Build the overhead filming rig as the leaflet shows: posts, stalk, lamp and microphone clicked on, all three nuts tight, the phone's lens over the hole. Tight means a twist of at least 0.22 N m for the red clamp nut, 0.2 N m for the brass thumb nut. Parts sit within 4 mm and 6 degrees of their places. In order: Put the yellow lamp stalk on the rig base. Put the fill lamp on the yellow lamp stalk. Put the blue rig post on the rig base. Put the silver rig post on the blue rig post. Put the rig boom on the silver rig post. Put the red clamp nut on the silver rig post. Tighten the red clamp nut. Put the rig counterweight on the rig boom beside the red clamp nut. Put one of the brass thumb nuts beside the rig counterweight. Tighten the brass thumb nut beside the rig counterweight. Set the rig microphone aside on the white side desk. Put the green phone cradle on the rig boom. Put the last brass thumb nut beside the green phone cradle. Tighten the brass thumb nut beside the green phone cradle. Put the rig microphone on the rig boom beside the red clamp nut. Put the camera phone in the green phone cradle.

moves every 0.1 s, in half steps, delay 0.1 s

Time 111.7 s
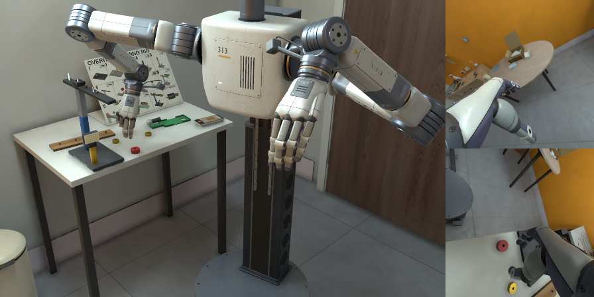C526 R411690667485598516487514402052t515513624i524580625m507580626r490540566l479539560e387580637 L528602451500600500555500584096t515512623i521394624m504394625r487393622l472396602e606603489

R513532483474528482500
R508522486483518487500
R504512492491510493500
R503506497496504495500
R502502499497502499500
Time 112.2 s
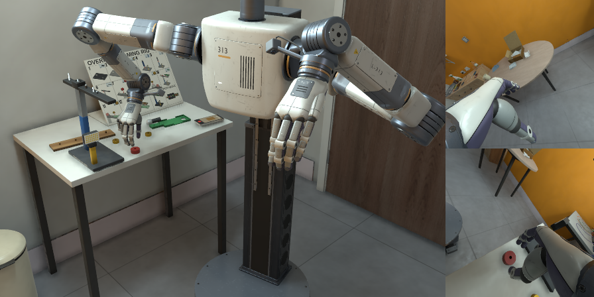C526 R414696664500600501470501405052t515513624i524580625m507580626r490540566l479539560e389585648 L528602451500600500555500584096t515512623i521394624m504394625r487393622l472396602e606603489

hold
R500500500
hold
hold
R500516500
R498532501
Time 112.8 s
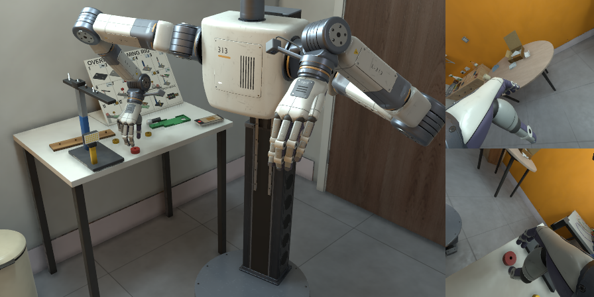C526 R414696663500600500469500405052t515513624i524580625m507580626r490540566l479539560e389585649 L528602451500600500555500584096t515512623i521394624m504394625r487393622l472396602e606603489

R498538501
R498534501
R500528500
R500524500502500499500
R499514498
